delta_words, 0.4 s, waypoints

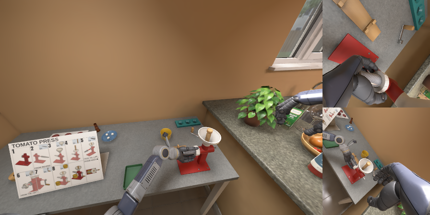R 398 218 241, 0 100 0, -56 0 83, 42, tips 15 18 124, 21 76 125, 4 75 126, -12 76 122, -28 78 109. L 200 572 410, 99 -3 13, 1 -94 -35, 61, tips 15 -9 125, 21 -85 126, 4 -85 125, -13 -85 121, -27 -87 109. Base. Camera 724, 0 54 84, 100 0 0

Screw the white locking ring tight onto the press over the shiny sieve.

R right 0 close 1t500500500i500501500m500500500r500499500l500500500 L down 4 away 2 tipnear 50 cw 2 tipright 6 close 8t500494500i500506500m500507500r500507500l500508500 B500500500
